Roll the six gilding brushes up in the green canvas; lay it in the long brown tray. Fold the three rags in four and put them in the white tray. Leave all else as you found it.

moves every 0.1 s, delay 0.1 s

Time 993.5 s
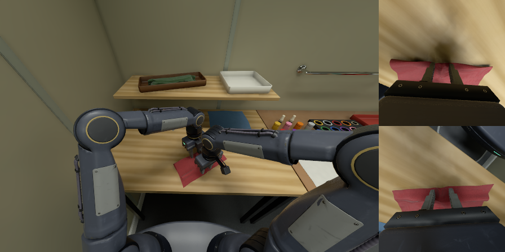C543 R518639324497600506417500444031e567540273 L507639345506600492584500555032e446554304 E500542

R500503499500500500497 L500504499499500500497
hold
R500503499500500500497 L499504498500500500497
hold
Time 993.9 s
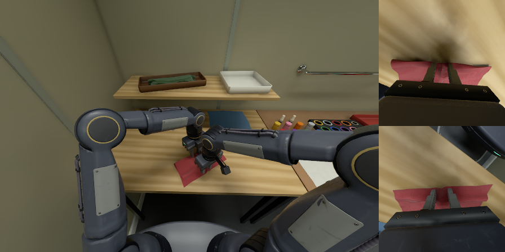C543 R518639324496600506417500444026e567540273 L507639345506599492584500555028e446554304 E500542

R500503498500500500497 L499504498500500500497
hold
R500503498500500500497 L500504499499500500497
hold
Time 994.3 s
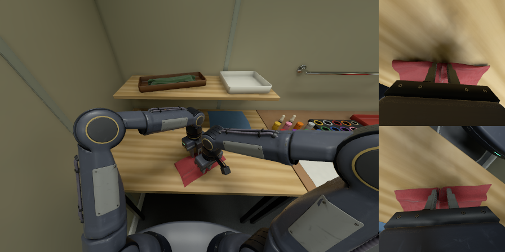C543 R518639324496600506417500444021e567540273 L507639345505600492584500555023e446554304 E500542

R500503499500500500497 L500504499500500500497
hold
R500503499500500500497 L500504499500500500497
hold
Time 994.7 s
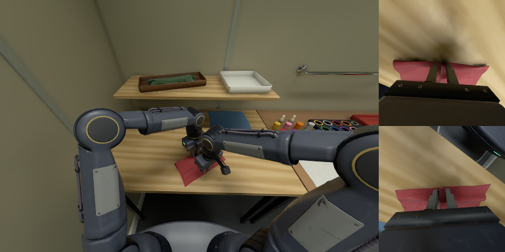C543 R518639324496600506417500444017e567540273 L507639345505600492584500555019e446554304 E500542

R500503498499500500497 L500504499499500500497
hold
R500503499500500500497 L500504499500500500497
hold
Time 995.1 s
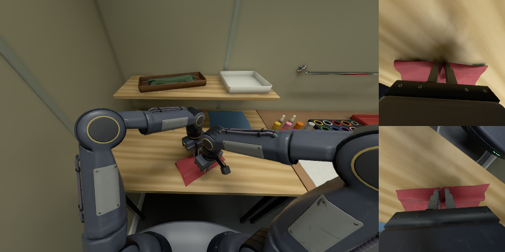C543 R518639324496600506417500444012e567540273 L507639345506599491584500555014e446554304 E500542

R500503498500500500497 L499504498500500500497
hold
R500503498500500500497 L500504499499500500497
hold
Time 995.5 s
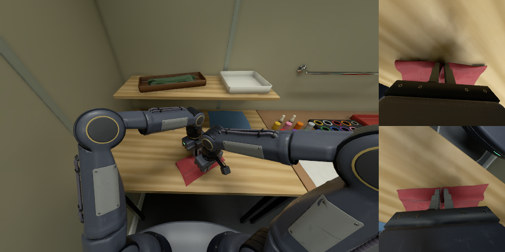C543 R518639324496600506417500444009e567540273 L507639345506600492584500555012e446554304 E500542

R500503498499500500497 L500504499500500500497
hold
hold
hold
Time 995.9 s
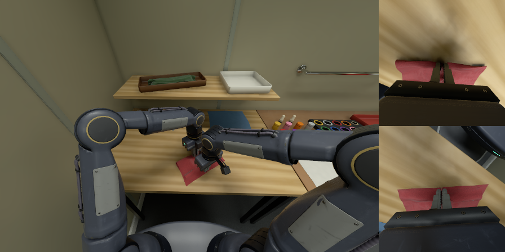C543 R518639324496600506417500444002e567540273 L507639345505600492584500555008e446554304 E500542

L499504499500500500497
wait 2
L500503499
R500501499 L500502499499500500497
R500499499 L499499499
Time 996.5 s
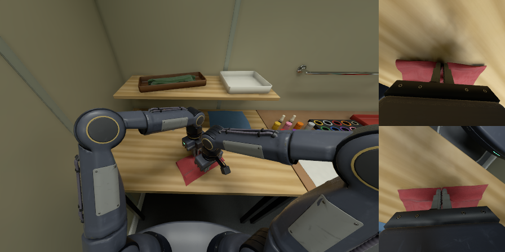C543 R518639324496600505417500444002e567540273 L507639345506599491584500555005e446554304 E500542

R500495498 L499496499
R500490498 L500491499
R500487499 L500487499501500500497
R500485499 L500484499
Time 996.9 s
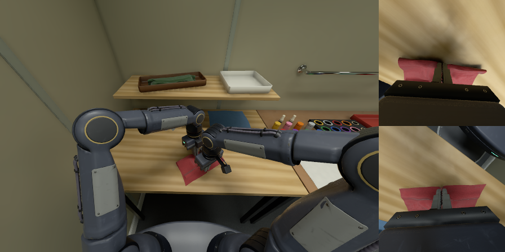C543 R518636324496600505417500444002e568540271 L507636344506599491584500555002e446553303 E500542

R499483499 L500483499
R499483499 L500483499
R500486499 L500486500
R500490499 L500489500
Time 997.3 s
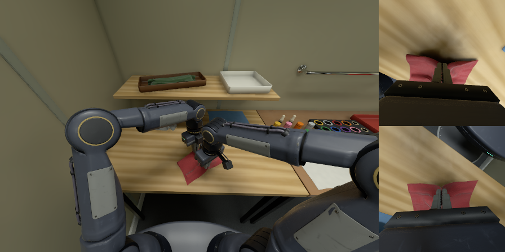C543 R518629324496600505417500444002e569539268 L507629345505599492584500555002e445552301 E500542

R500493499 L500493499
hold
hold
hold
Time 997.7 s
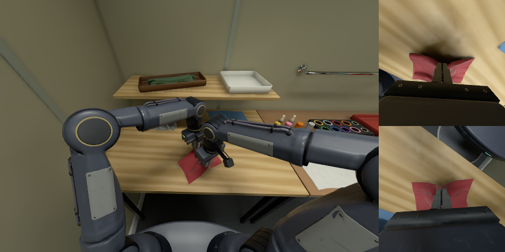C543 R518627324496600505417500444002e569539267 L507628345506599492584500555002e445551301 E500542

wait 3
R500500499
hold
hold
R500494499500501500500 L499493499500501500500
R500486499500502500500 L499485499
R500477499501503500500 L499477499500502500500
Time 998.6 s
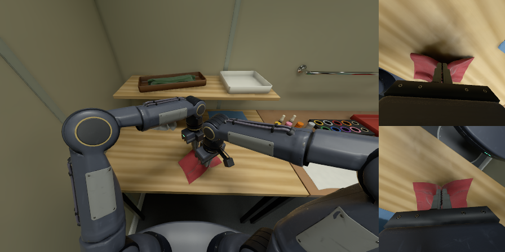C543 R518626324497600505417500445002e569539267 L507626344505599491584500554002e445551300 E500542

R500471500500503500500 L499472499500503500500
R502470500500501500500 L500470499500500500500
R506470502500497500500 L502470500500496500500
R515473505500491500500 L508472500500490500500
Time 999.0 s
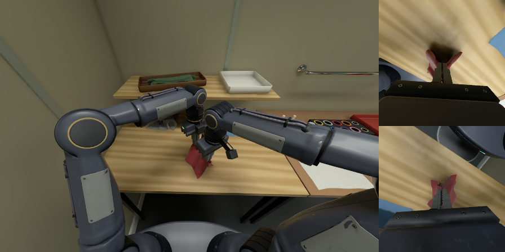C543 R519613324496600506416500446002e572539262 L507613344506599491584500555002e445549298 E500542

R523475509500485500500 L514473501500484500500
R527482510500483500500 L517481501501481500500
R527490511501483499500 L517490501501482500500
R526494511502482499500 L517495500502482499500
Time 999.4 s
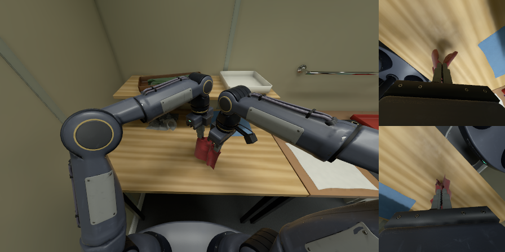C543 R530605329495600505431500427002e574539259 L514604345508600494567500574002e451549297 E500542

R525496512502481499500 L517497500502482499500
R525498512502480499500 L518498499503481498500
R526499513502481498500 L518498500502481499500
R526498513503481498500 L518498500502482499500
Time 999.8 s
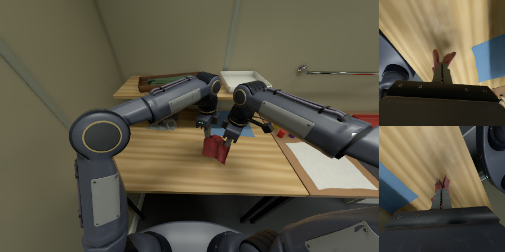C543 R542604334495600506454503411002e575540259 L522603345510599499544496590002e455548296 E500542

R525498513503481499500 L519499500502482499500
R523498513502482499500 L519499499502483499500
R523499513502483499500 L518498500503484499500
R519499511502487499500 L514499500502487499500
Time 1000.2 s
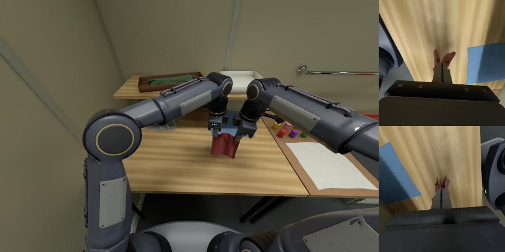C543 R552603340494599508479507402002e576540260 L530603346511599505520493598002e461549295 E500542

R515499508502489499500 L512499499501489499500
R510499506501492499500 L508499499501492499500
R506500503501495499500 L505499499501495499500
R502499501
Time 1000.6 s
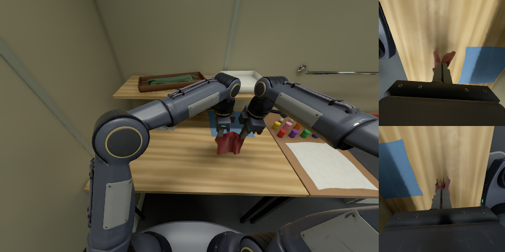C543 R557603343494599509491508401002e576540261 L534603345511599508508491599002e464549294 E500542

hold
R499499499500500500500
hold
hold
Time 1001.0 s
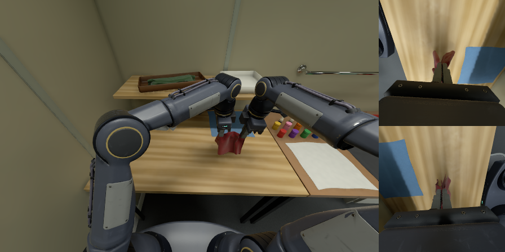C543 R557603343494599509492509401002e576540261 L534603346511599508507491599002e465549294 E500542

hold
R499499499
L498499499
R499498499
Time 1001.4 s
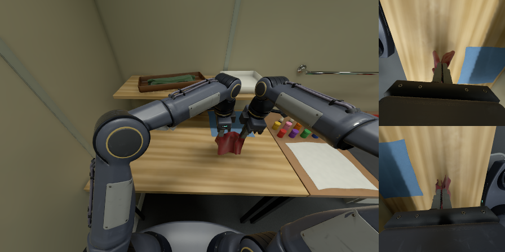C543 R557603343494599509492509401002e576540261 L534603346511599508507491599002e464549294 E500542

hold
R499499499
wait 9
B500499500
B503491500
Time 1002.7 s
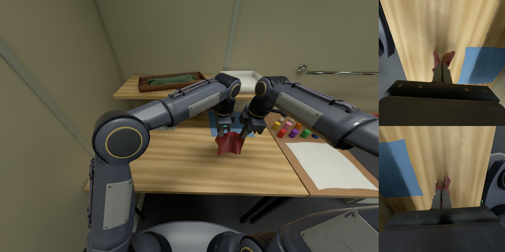C543 R557603343494599509492509401002e576540261 L534603346511599508507491599002e464549294 E500542

B508476500
L502500500500500501500 B512462500
B513457500
B512460500
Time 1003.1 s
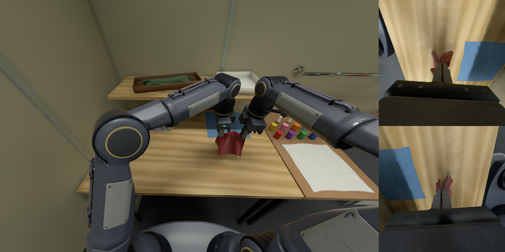C542 R562605346494599509493509401002e585542265 L539605348511599508506491599002e473551297 E500542

B509471500
B504487500
hold
L496498498
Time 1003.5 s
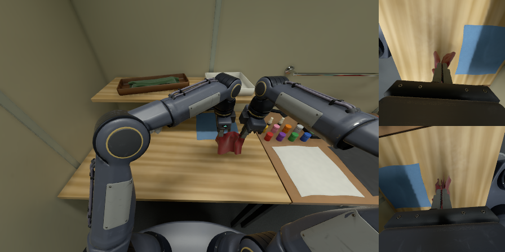C542 R558605343493599509494509401002e577542261 L534605345510599508506491599002e465551292 E500542

hold
hold
hold
hold
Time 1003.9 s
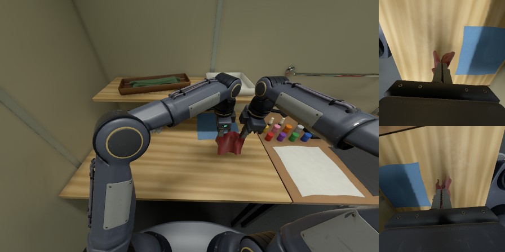C542 R558601345494599509493509401002e577538263 L535601347511599508507491599002e466547295 E500542

hold
hold
R499497499 L499497499
R499493499e500494501 L499493499e500494500
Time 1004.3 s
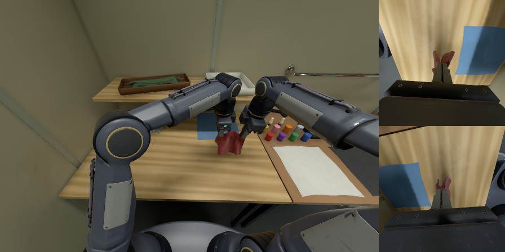C542 R558601345494599509493509401002e577538263 L534601347511599508507491599002e466547295 E500542

R499488499e500488501 L499489499e500489501
R499484499e500483501 L499484499e500484501
R499482499e500481501 L499482499e500482501
R500478499e500479501 L499477499e501479500
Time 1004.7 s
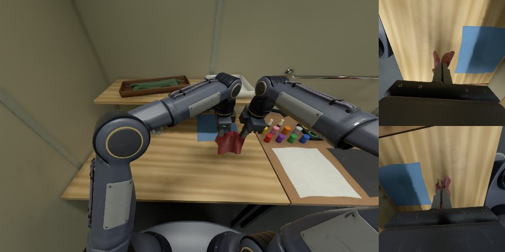C542 R558599342494599509492509401002e576535260 L535598345511599508508491599002e465544294 E500542

R500473499e500478501 L499473499e501478500
R499472499e500478501 L499473499e501479500
R499475499e499479501 L499475499e501480500
R499480499e499480501 L499479499e501480500
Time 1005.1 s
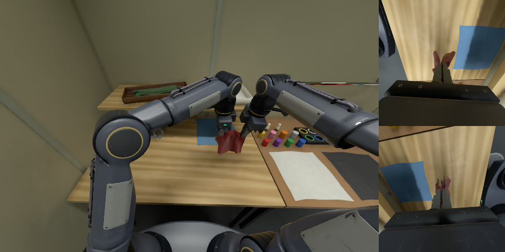C542 R557600341494599509493509401002e576538258 L534600343511599508507491599002e465546291 E500542

R499480499e500480501 L499480499e500480501
R499479499e500480501 L499480499e500480501
R499479499e500479501 L499479499e500480500
R499479499e500479501 L499478499e501479500
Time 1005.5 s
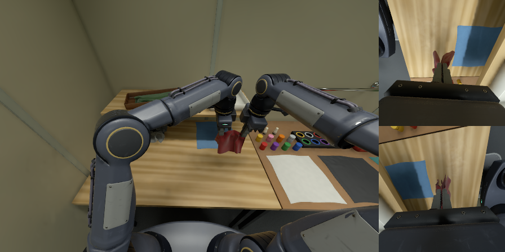C542 R559602348494599509493509401002e578540265 L535602350511599508506491599002e467549297 E500542

R500477499e500479501 L499477499e501479500
R499478499e500479501 L499479499e500480501
R499479499e500479501 L499480499e500479501
R499479499e500479501 L499479499e500479500
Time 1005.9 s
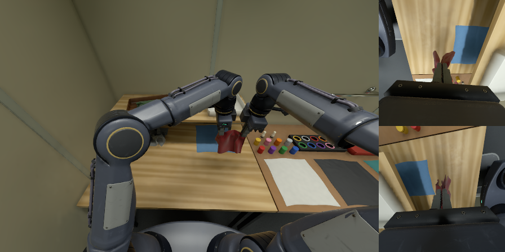C542 R559600344494599509492509401002e578537261 L535599346511599508507491599002e466546294 E500542

R499478499e500479501 L499478499e500479500
R499478499e500479500 L499478499e500480501
R499479499e500479500 L499479499e500479501
R499478499e500478500 L499478499e500479500
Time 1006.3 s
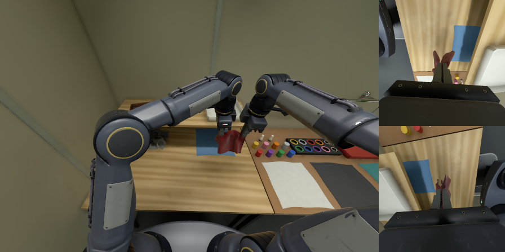C542 R558600343494599509493509401002e577538261 L534600345511599508506491599002e466547293 E500542

R499477498e500478500 L499478498e500479500
R499477498e500479501 L499477498e500479500
R499479499e500479501 L499478499e500480500
R499479499e499479501 L499479499e500479500
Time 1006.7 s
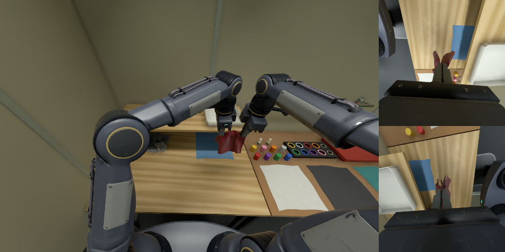C542 R557597346494599509493509401002e576535263 L534597348511599508507491599002e465544296 E500542

R499478499e500479501 L499479499e500479500
R499479499e500479501 L499479499e500480501
R500478499e500479501 L499478499e500479501
R499479499e500479501 L498479499e500479500
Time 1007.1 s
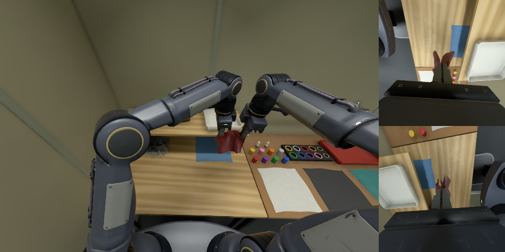C542 R558596341494599509492509401002e577533258 L534596343511599508507491599002e465542291 E500542

R499478499e500478501 L499478499e500479500
R499481498e500479501 L499481499e500479501
R499485499e500480501 L499485499e500480501
R499489499e500486501 L498489499e500486500
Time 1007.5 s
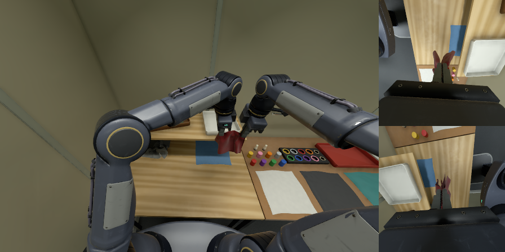C542 R561601346494599509492509401002e580538264 L538601349511599508508491599002e468546297 E500542

R499494499e499494501 L498493499e500494500
hold
hold
hold
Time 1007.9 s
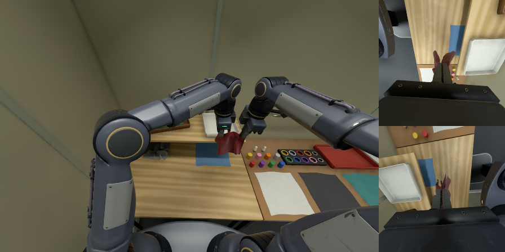C542 R559600339494599509493509401002e578537256 L536599341511599508507491599002e467545289 E500542

hold
hold
hold
hold
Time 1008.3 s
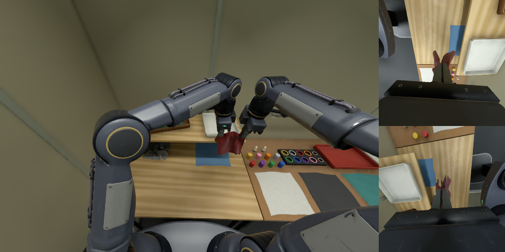C542 R554599342494599509492509401002e573536259 L531599344511599508507491599002e462545292 E500542

hold
hold
hold
R500498507502500500500 L500499507503500500500
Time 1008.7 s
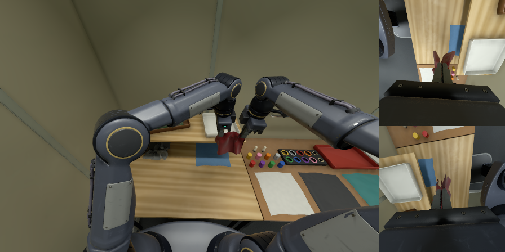C542 R554599342494599509492509401002e573536259 L531599344511599508507491599002e462545292 E500542

R501498517505499500500 L501499517505499500500
R503499530509499499500 L502500529509499500500
R505498539512499499500 L503500538512499500500
R505498544514499499500 L503499542514499500500
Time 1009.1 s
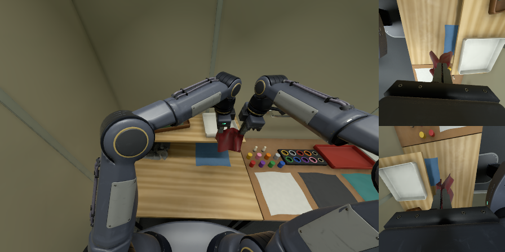C542 R556599352494598518493518402002e572537265 L532599354511598518506482598002e465547295 E500542

R505498545515498499500 L503498544515498500500
R504498544515498499500 L502498542515498500500
R503499542515499499500 L501499541515499500500
R502500541514499499500 L500500540514499500500
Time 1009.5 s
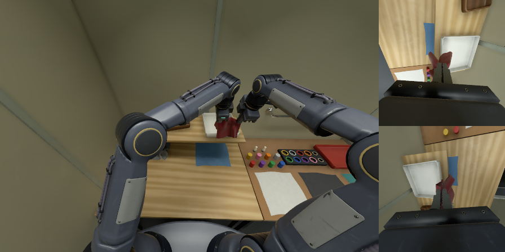C542 R558598371494592538496538407002e571538272 L534599372510592538504462592002e470551298 E500542

R502501540514499499500 L499501539514499500500
R502502540514499500500 L499503538513499499500
R502504539514499500500 L499505538513499499500
R502506538513499499500 L499507537513498500500
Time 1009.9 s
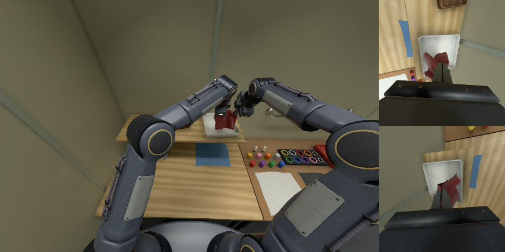C542 R559600389494583555497555416002e571541280 L535600389510583554503445584002e474556302 E500542

R501507536513499499500 L498508536513498500500
R501508533513499500500 L498508533513499500500
R501508529512500500500 L497508529512499500500
R500507523510500499500 L497507522510499500500
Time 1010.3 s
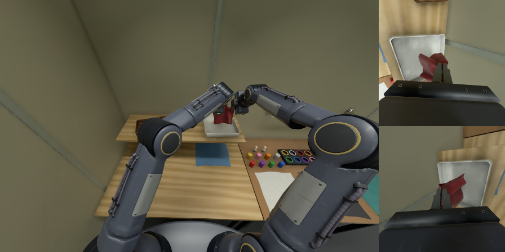C542 R560604404493572569499569428002e571545288 L535604404510572569502431572002e478562305 E500542

R500506518508500499500 L497506517508499499500
R500504512506500500500 L497504512506499500500
R501502507504500500500 L498502507
L498501502501500500500
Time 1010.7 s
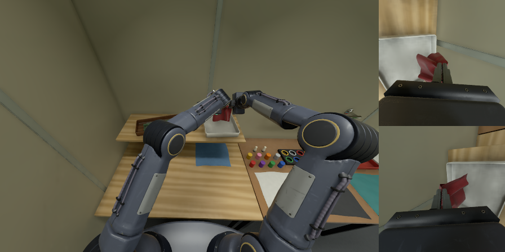C542 R560606411493565576499576435002e571547291 L535606412509565576501424565002e480564307 E500542

R500499499
hold
hold
hold
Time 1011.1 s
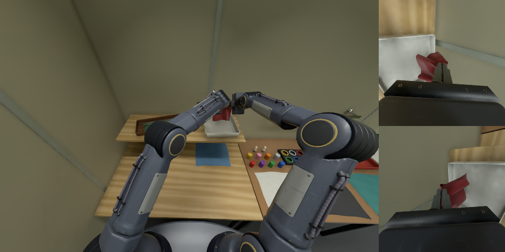C542 R560606412493564576500577436002e571548292 L535607412510564576501424564002e479564307 E500542

hold
hold
hold
hold
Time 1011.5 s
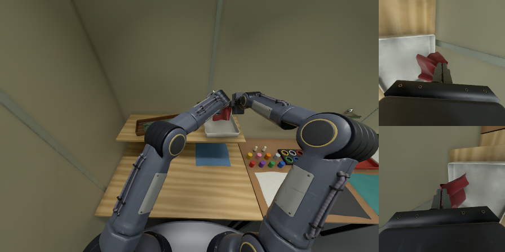C542 R560607412493564576500577436002e571548292 L535607412510564576501424564002e479564307 E500542

hold
hold
hold
hold
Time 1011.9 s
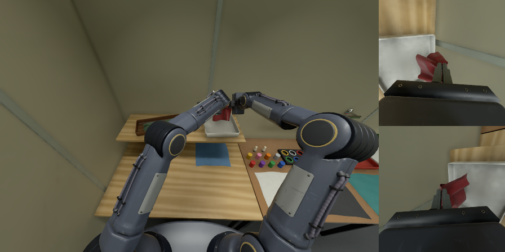C542 R560607412493564576500577436002e571548292 L535607412510564576501424564002e479564307 E500542

R499500504501500500500 L496500504501499500500
R497501511502500500500 L496501511502499500500
R496503517503500499500 L495504517503498500500
R496505519504499499500 L495506519504498500500
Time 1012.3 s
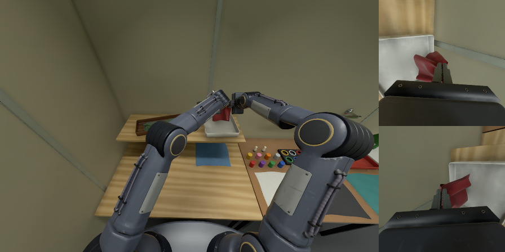C542 R559607416493563577500578437002e571550296 L535607416509563577501422563002e481568309 E500542

R497507515504499500500 L496507515505499500500
R499507509504500500500 L498508508
R499507501502500500500 L498509500
R498509496499500500500 L498509495499499500500
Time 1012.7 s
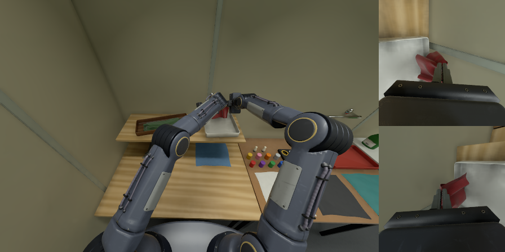C542 R559611421492559581501581441002e571553299 L534611421508559580500420559002e482572311 E500542

R499509488497500500500 L498509487497499500500
R500510481495500499500 L499509480495500500500
R500511478494500499500 L499511478494500500500
R499513480493500500500 L499514479493500500500
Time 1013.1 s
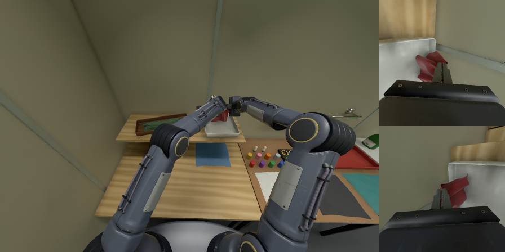C542 R559615416492563577501578437002e571551296 L534615416508563577500423563002e481568308 E500542

R499516481493500500500 L499518481493500500500
R500518482493500500500 L498517482493500500500
R500518481492500500500 L498518481492500500500
R499518481492500500500 L499518481492500499500
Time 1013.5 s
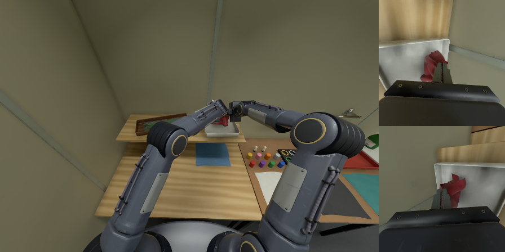C542 R559623409492571570501570429002e572550295 L534623408508571570500430571002e480566308 E500542

R499517482492500499500 L499518482492500500500
R500518482492500499500 L498517483492500500500
R500516484492500499500 L499516484492499500500
R500514485492500500500 L499514485492499500500
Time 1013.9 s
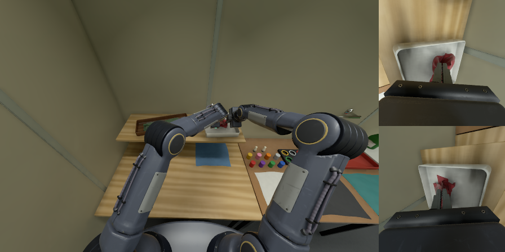C542 R559631401492579561501562421002e572550295 L534631401508579561500438579002e479565308 E500542

R500512486493500500500 L499512486493500500500
R499510488494500500500 L499510488494500500500
R499508490495500499500 L498508490495500500500
R499505493496500499500 L498506493496500500500
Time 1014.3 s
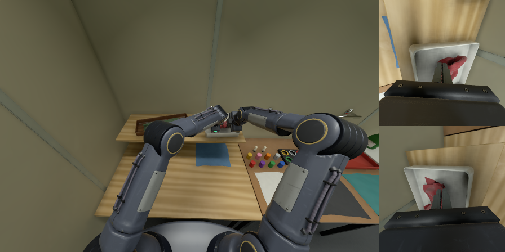C542 R559636396492584553501553415002e572551295 L534636396508584553499447585002e478566309 E500542

R499503495497500500500 L498503495497500500500
R500501497498501500500 L499502496498500500500
R500500498
hold
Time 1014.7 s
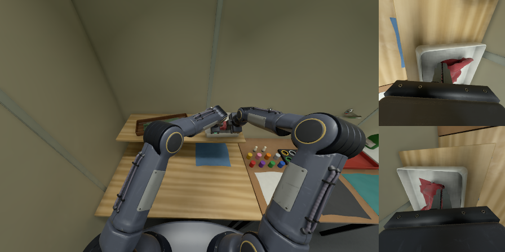C542 R559638395492586550501550413002e572551296 L534638394508586550499450587002e478567310 E500542

hold
R499500497 L498499498499500500500
R499501496498500500500 L499500496498500500500
R499502495497500500500 L499502495497500500500
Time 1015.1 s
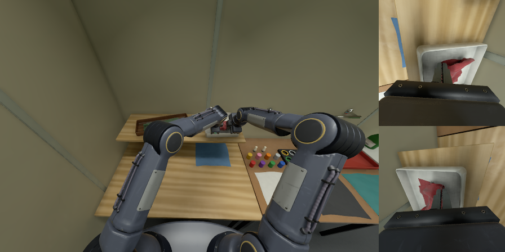C542 R559638394492587549501549413002e572551296 L534638394508587549499451587002e477567310 E500542

R500503494496500499500 L499503494497500500500
R499504494496500499500 L498504494496500500500
R499503496497500500500 L498504495497500500500
R499504497497500500500 L499504497497499500500
